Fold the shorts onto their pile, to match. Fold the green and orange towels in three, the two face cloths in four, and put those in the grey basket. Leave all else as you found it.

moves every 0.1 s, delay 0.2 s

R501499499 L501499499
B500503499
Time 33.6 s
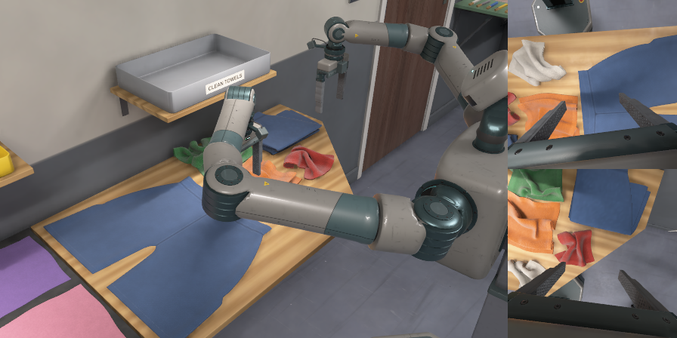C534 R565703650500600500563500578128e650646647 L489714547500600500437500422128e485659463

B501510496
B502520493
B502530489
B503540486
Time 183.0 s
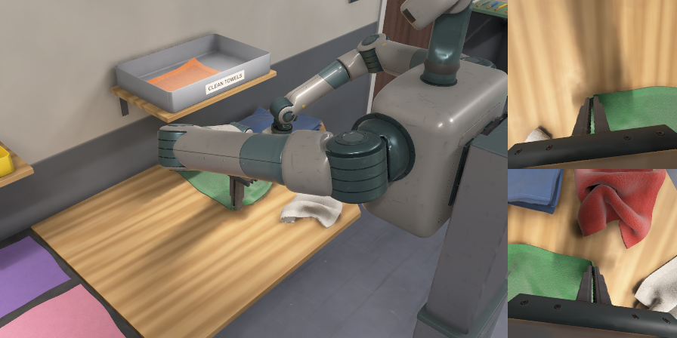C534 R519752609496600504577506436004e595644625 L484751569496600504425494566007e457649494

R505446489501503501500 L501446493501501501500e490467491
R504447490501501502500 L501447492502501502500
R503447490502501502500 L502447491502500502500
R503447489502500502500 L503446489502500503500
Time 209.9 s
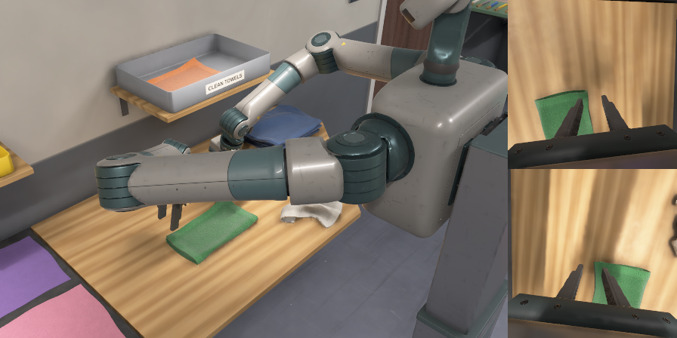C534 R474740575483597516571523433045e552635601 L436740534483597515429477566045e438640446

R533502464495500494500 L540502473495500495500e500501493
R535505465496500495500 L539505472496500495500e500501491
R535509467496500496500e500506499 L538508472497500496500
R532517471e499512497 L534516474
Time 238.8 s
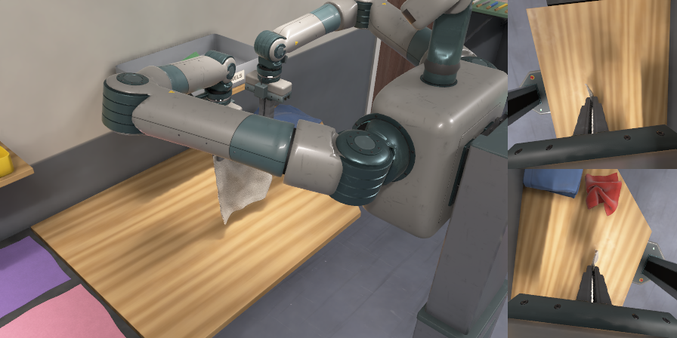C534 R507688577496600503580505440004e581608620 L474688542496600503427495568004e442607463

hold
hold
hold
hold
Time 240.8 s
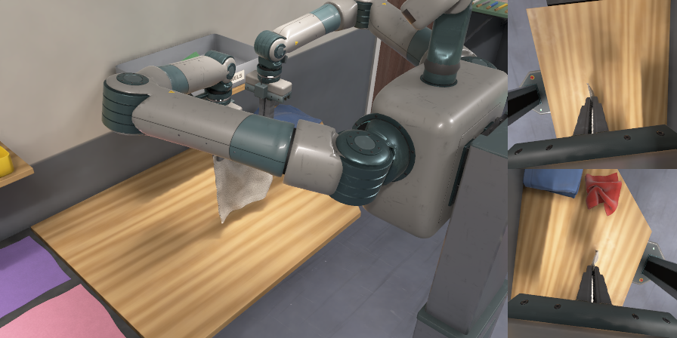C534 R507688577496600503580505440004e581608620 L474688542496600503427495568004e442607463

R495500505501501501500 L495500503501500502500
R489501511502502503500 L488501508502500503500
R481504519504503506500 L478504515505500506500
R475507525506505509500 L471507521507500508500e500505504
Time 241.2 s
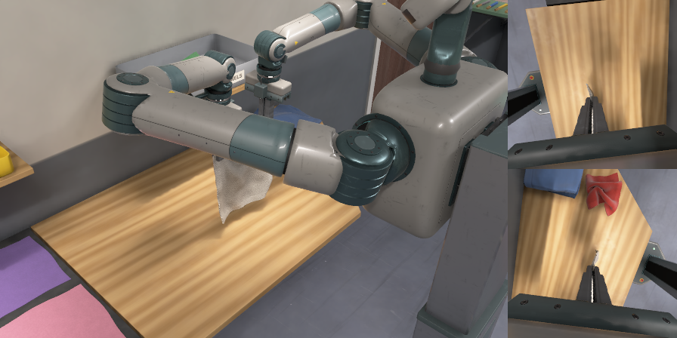C534 R506688578495600504580506440004e581608619 L473689542495600504427494568004e442607463

R472512528508506511500 L468513523509500510500e500507504
R475517526509507512500 L470517522509500511500
R487523514508506510500 L484523511508500509500
R502527501506505507500 L500526499506500507500
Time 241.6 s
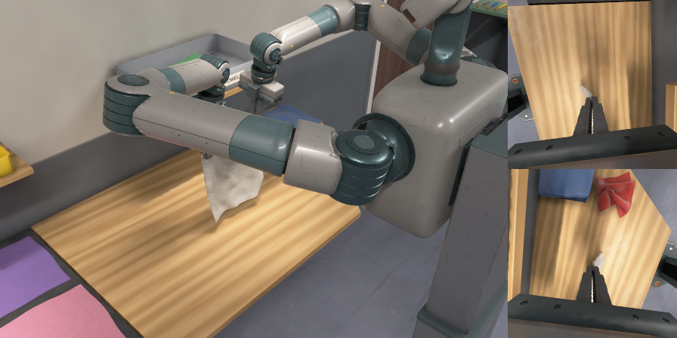C534 R498692586487599511575517437004e580610620 L464692550487599511428483567004e442609464

R515527487e500514502 L515527486
R524526479e501512502 L524526479
R528525475 L528525475500500500500
R530525474499500499500 L530525475499500499500
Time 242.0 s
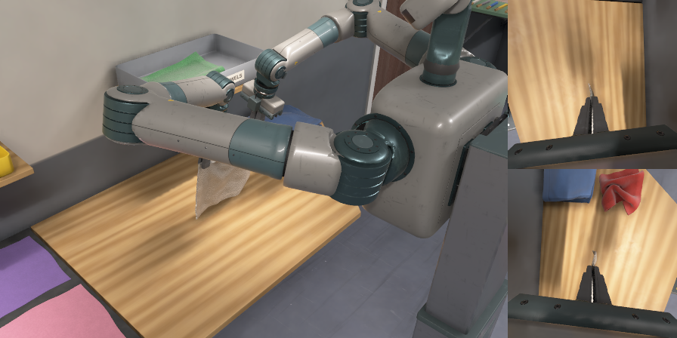C534 R498701587480596518570527434004e580615620 L463701549480596518430473566004e441613464

R529525475498500498500 L530525475499500498500
R529525475 L529525475498500498500
R528526476498500498500 L529526475498500497500
R528527476497500497500 L528527475497500497500e500518502
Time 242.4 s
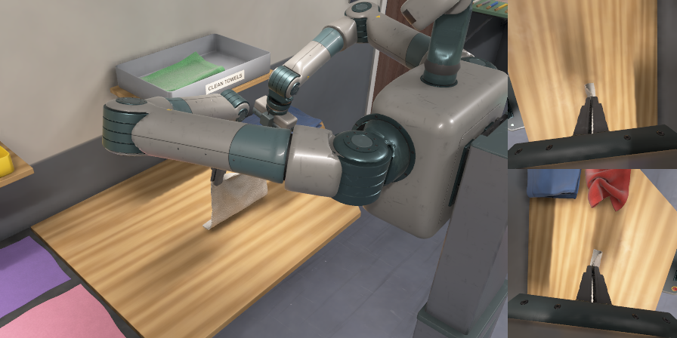C534 R507710578481597517571525434004e580619621 L473710541481597517429475566004e440619462

R528528476497500496500 L528528476497500496500e501519502
R527528476497500496500 L527528477497500497500e500518502
R527529477497501497500 L527529477497500496500
R526530477497501497500 L526530477497500497500
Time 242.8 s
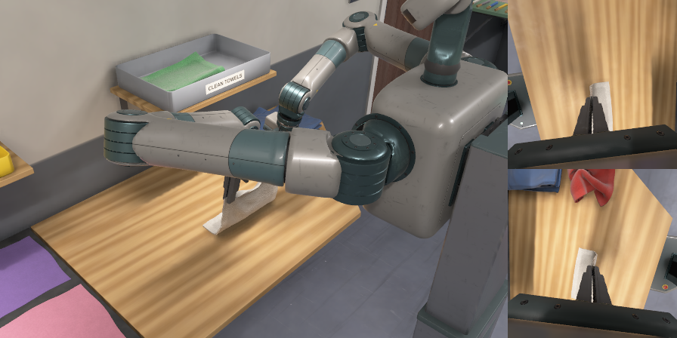C534 R516719570485598514572521433004e580626621 L482719532485598514428479567004e440625462

R526531478497500497500 L526531478497500496500
R525531478497500497500e497523496 L525531479497500497500
R521527482497500497500e498521496 L521527482498500497500
R517522485 L517522485498500498500
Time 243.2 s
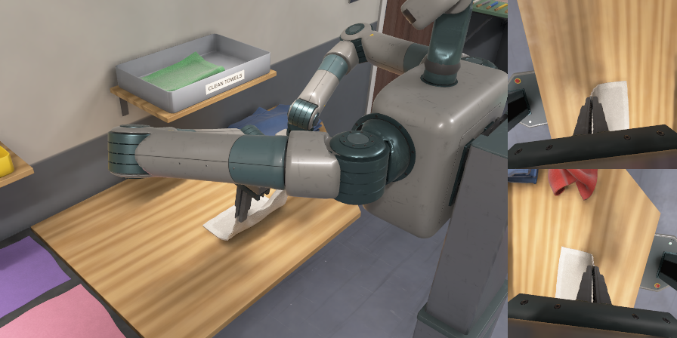C534 R524729562488599511572516433004e579635620 L490730525488599510428484567004e440633462

R512516489498500498500 L512516490499500498500
R509511493 L509511493
R506506496 L506506495499500499500
hold
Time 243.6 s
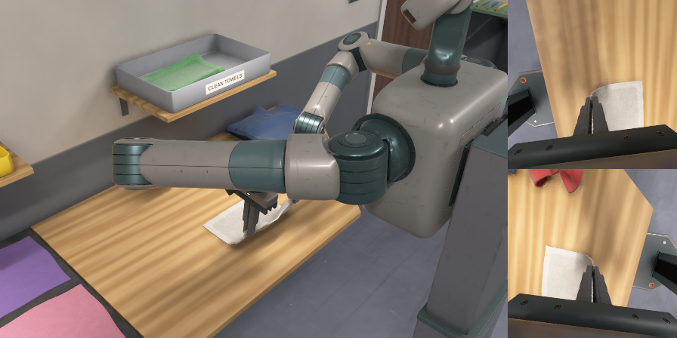C534 R530737557490599509573513432004e578641619 L495737520491599509428487568004e441640463

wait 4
L501499500
R501500500
hold
hold
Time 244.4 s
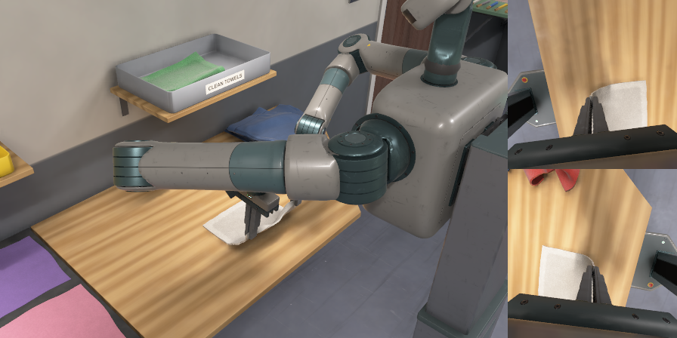C534 R530738556491599508573512432004e579643618 L496738519491599508428488568004e441642463

R498495503499500499500 L497495503499500499500
R494490507498500498500 L493490507499500498500
R486486514497500497500 L485487514498500497500
R480486519497500496500 L479487519497499496500
R476489523497500496500 L474489523496499496500
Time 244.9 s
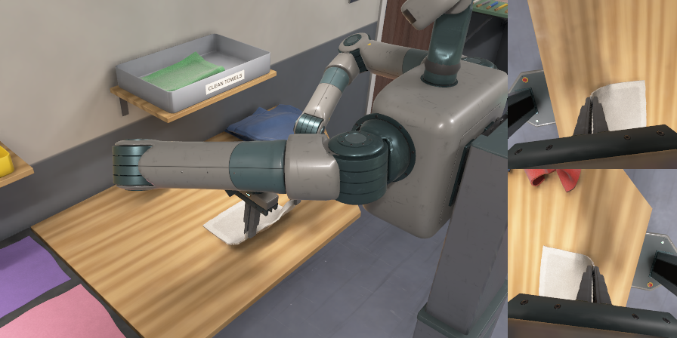C534 R530737557491599507573511432004e579642619 L495737520492599507428489568004e441640463

R474492525497501496500 L472492526496500496500
R474498525496501496500e498492500 L471498525497500496500e502491510
R474503525496500496500 L472503526497500497500
R474509524497500497500 L472509525498500497500
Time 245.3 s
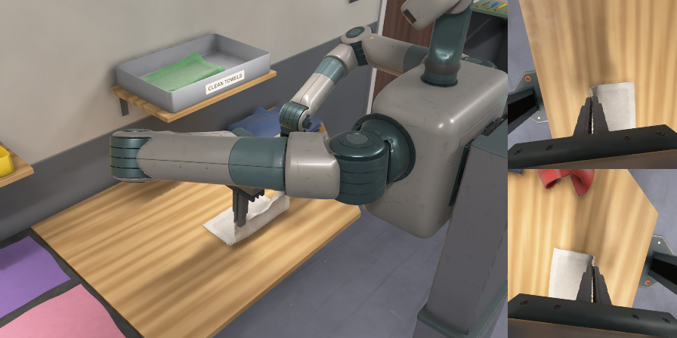C534 R522734565496600504573505432004e580637620 L487734528496600503427495568004e441635463

R476515523497500497500 L474515523497500497500
R478520521497500497500 L476520521497500496500
R479523520497500497500 L477523520497500496500
R481527518497500497500 L480527518497500497500
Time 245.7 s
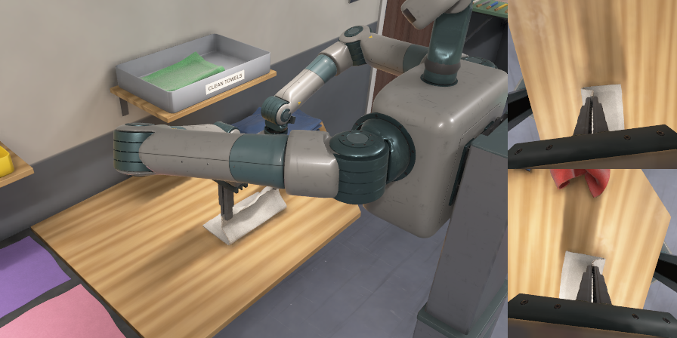C534 R514736574501600499573499432004e578637619 L478736537500600499427501568004e442635467

R483529516497500497500 L482529516498500497500
R487527512 L486526512498500498500
R490522509499500499500 L490522509
R494516505 L494516505
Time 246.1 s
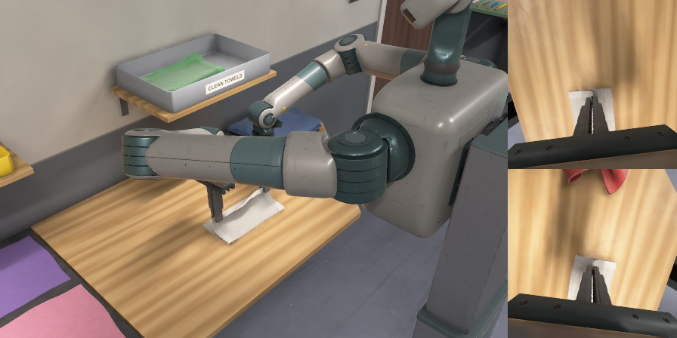C534 R507745580505600495573493432004e575643616 L470745544505600495427507568004e445642473

R497511503500500499500 L497511503500500500500
R500506501 L499506501
R500502500
hold
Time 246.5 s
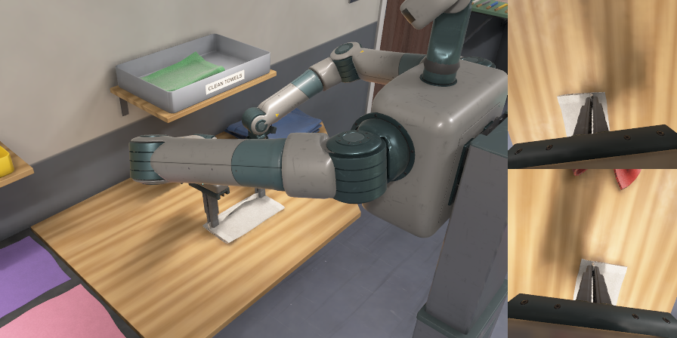C534 R504752583506600494573492432004e572648614 L467752546506600494427508568004e447646476

hold
hold
R499499501501500502511 L498499501501500501511
R496499504503500503535 L495499504502500503535e501497504
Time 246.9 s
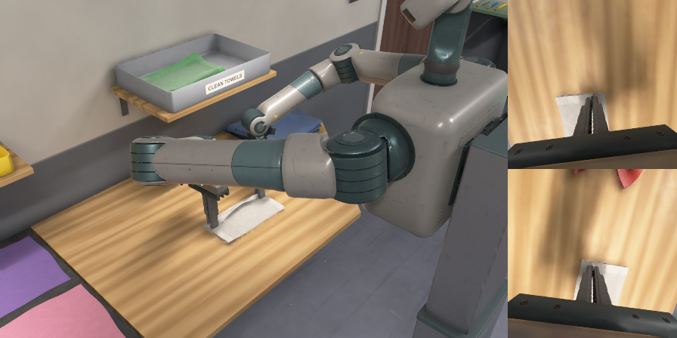C534 R504753583506600494573491432004e572649613 L467753546506600494427508568004e447647476

R492498508506500507500 L491498507505500507500
R489497511508500509500 L489496510508500510500
R487495512509500511500 L487496512510500511500
R485494512509500512500 L486494513510500511500
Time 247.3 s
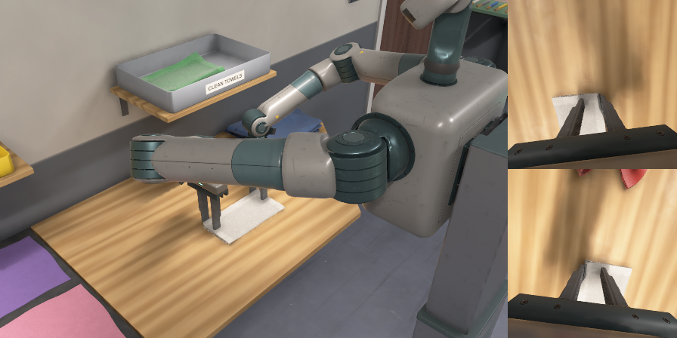C534 R502753585502600498573498432039e572648614 L465753548502600498427503568039e447646476

R486493512509500510500 L486494513509500510500
R487492512507500508503e497494500 L487492512507500508503
R491488508 L491488508
R495483504 L495483504
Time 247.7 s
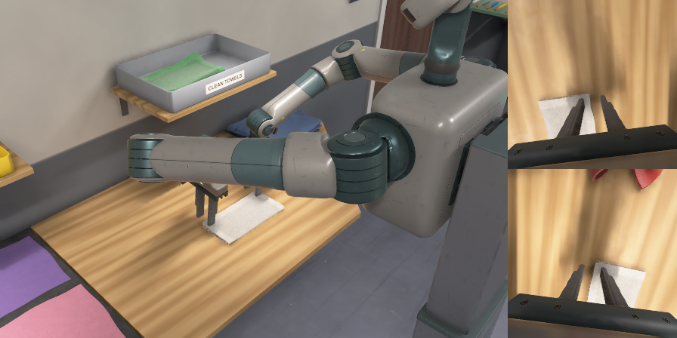C534 R497751590490599509572514432041e573646615 L460751553490599509427486567039e446644475

R499480500500500500500 L500479500500500500500
R502479499499500499500 L502479499499500499500
R503481499 L502481498e499489502
R503485499499500499500 L502486498499500499500e499489501
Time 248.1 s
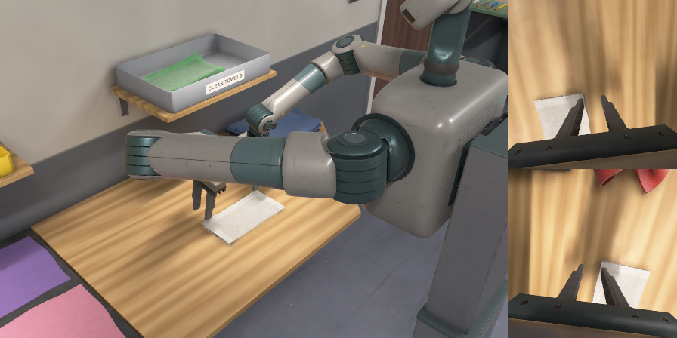C534 R495746591487599511572517433042e573643616 L458746554487599511428483567042e445642474

L502491498e500493503
Le500497501
hold
hold
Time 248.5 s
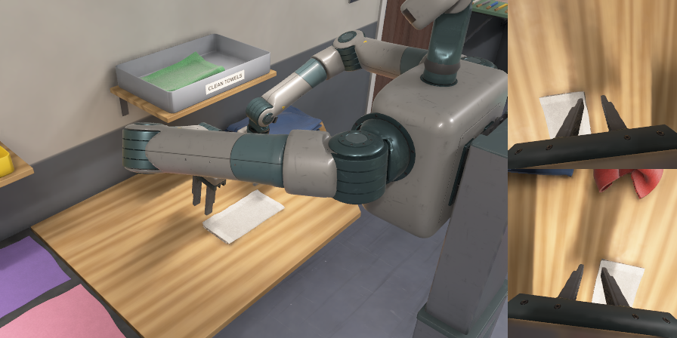C534 R495742591488599510572516433042e574639616 L459742554488599511428484567042e444638473

R502498498500497500500 L500498496
R504497497500493499500 L500496492
R506496496500487499500 L499494486499500499500
R507496495500482499500 L500492481
R508496495499480499500 L500491478
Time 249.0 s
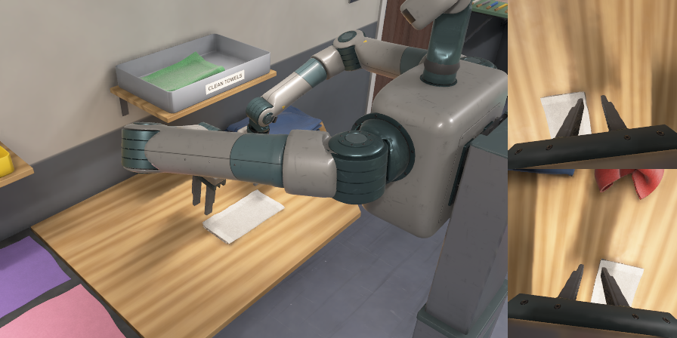C534 R496741591488599510574515435042e574639617 L459741553488599510428484567042e444637473

R508497495499479499500 L499490477
R509497495499479499500 L499490477
R509498495500479499500 L499490476499500499500
R508498495500479499500 L499490476
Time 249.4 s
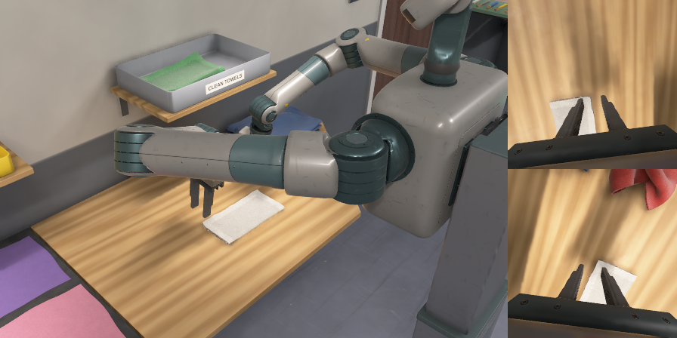C534 R498740589488599507587514452042e576638618 L458739547489599510427485567042e442635467

R508498495500479498500 L499490476
R508498495500479498500 L499490475499500499500
R508499494499479498500 L499491475
R508499494499479499500e501496501 L499491475499500499500
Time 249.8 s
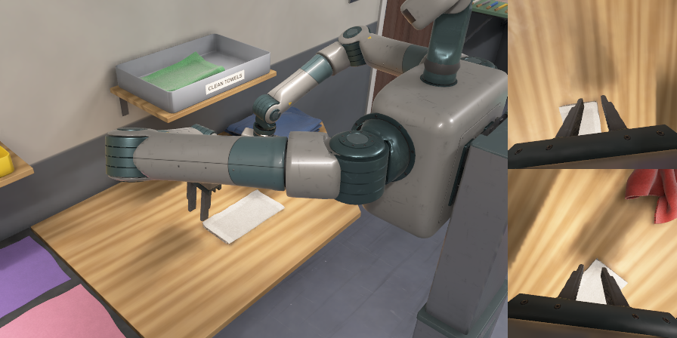C534 R500740588488599503596513475042e578637619 L457736539490599509427486567042e439633459

R508499494500479499500 L500491475
R509500494500479499500 L499490474499500499500
R509501494500479499500 L500490473
R509503494500479499500 L499490472499500499500e498490476
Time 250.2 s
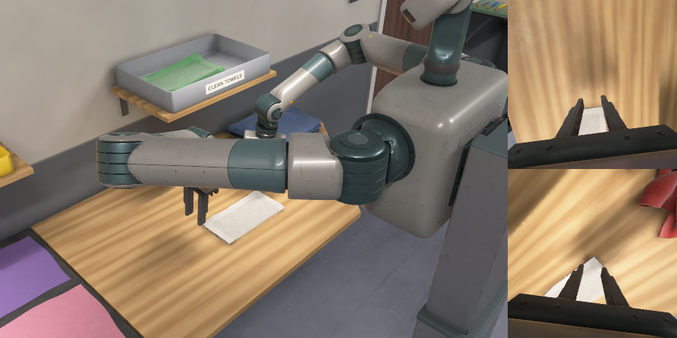C534 R503740586489599500599511500042e579635620 L456733530491599508427488568042e438631451

R510504493501479499500 L499489472
R510505493501479499500 L499489471
R510505493501479499500 L499489471499500499500
R509506493500479499500 L499490471
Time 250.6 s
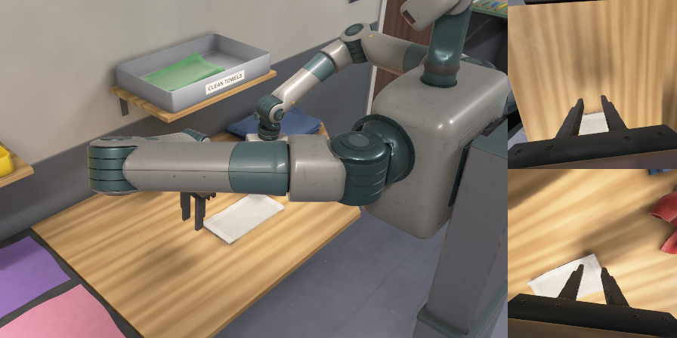C534 R505741584491600497596510525042e579635620 L455730521492599508427489568042e437628442

R509507493500479499500e497501498 L499491471499500499500
R508507494500479499500 L500491473
R507507496500479500500 L500491474499500499500
R506507497501479499500 L501493476
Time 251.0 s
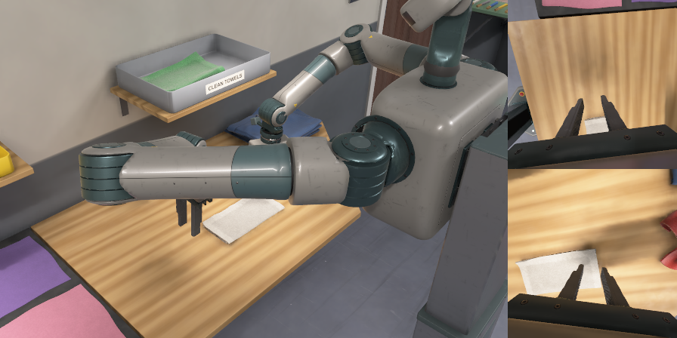C534 R508743581493600496587508548042e579636620 L454726511493599507427490568042e437626431

R504508498501480499500 L501493476
R502511498500486500500 L502493471499500499500
R502516499500492500500 L502491464
R502519499 L503492462498500499500
